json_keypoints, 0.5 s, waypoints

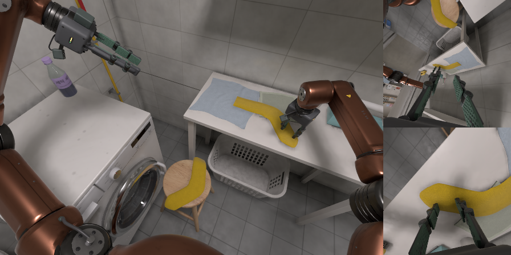R 852 -169 832, 20 -11 -97, 47 88 0, 50. L 577 402 1174, 41 -61 -68, 84 54 3, 40. Camera 229 33 1478, 54 26 -80, 44 -90 0
{"right": {"points": [827.2, -155.8, 948.4, 835.3, -200.0, 831.8, 868.2, -138.4, 831.6]}, "left": {"points": [527.7, 474.6, 1255.3, 602.5, 418.2, 1174.5, 551.7, 385.6, 1172.8]}}

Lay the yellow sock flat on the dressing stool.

{"right": {"points": [827.3, -157.0, 937.6, 835.7, -200.8, 820.8, 868.4, -139.2, 820.9]}, "left": {"points": [527.8, 474.6, 1255.0, 602.6, 418.1, 1174.1, 551.8, 385.5, 1172.5]}}
